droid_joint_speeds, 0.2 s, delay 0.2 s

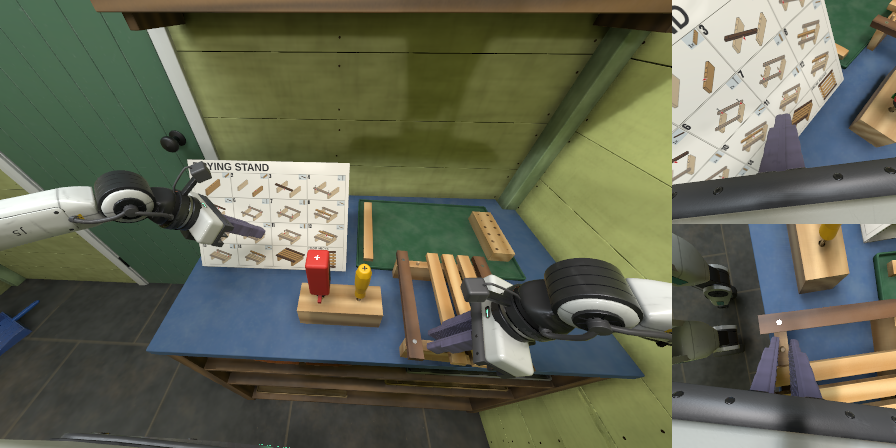R joints 79 69 -98 138 -105 63 -4, 316 -174 887, 9 30 -95, 96 -28 0, 15. L joints 83 73 -93 117 -100 43 5, 510 232 952, 48 -41 -77, -65 -76 0, 0. Torso joints 385. Base. Head 5 45. Camera 151 7 1357, 71 6 -71, 9 -100 0

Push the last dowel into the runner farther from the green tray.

[0.09, -0.23, 0.02, 0.02, -0.02, 0.35, 0.27, 0.88, 0.01, 0.00, 0.00, 0.02, -0.02, 0.01, 0.03, 1.00, 0.000, 0.000, 0.000, 0.00, 0.00, 0.00]
